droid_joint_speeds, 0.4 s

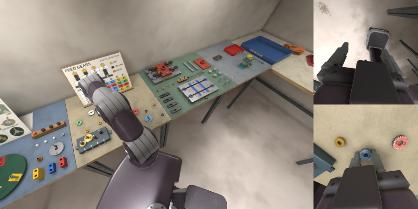R joints 29 55 28 66 0 30 -52, 464 -408 15, 0 0 -100, 39 -92 0, 33. L joints 18 17 5 126 0 32 -18, 357 283 237, 0 0 -100, 0 -100 0, 94. Torso joints 820. Base. Head -72 54. Camera -35 -70 826, 17 -55 -81, -95 -30 0

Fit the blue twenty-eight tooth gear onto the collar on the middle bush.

[-0.08, -0.17, 0.02, 0.12, 0.00, 0.03, 0.06, 1.00, 0.00, 0.00, 0.00, 0.00, 0.00, 0.00, -0.01, 0.00, 0.000, 0.000, 0.000, 0.000, 0.00, 0.00]
